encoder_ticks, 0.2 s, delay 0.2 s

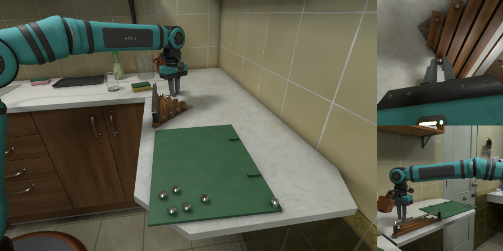R joints -13 16 79 0 84 -83, 805 179 962, 0 0 -100, -99 -11 0, 16. Camera 424 -580 1270, 44 75 -49, 85 -52 -3
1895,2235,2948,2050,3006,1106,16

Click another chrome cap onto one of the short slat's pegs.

1895,2234,2978,2050,2976,1106,0
